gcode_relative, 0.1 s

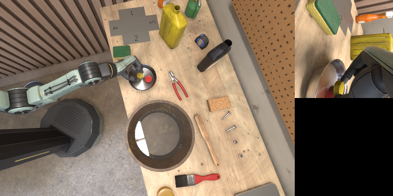R 591 -490 66, 7 -67 -74, 99 15 -4, 15, tips 19 32 149, 21 78 150, 8 54 76, -13 52 68. Camera 391 -636 768, 16 7 -98, 49 -87 2

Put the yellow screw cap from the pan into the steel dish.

G91 G1 X-0.1 Y-0.3 Z-7.5 A0.0 B0.0 C0.0 S0.0
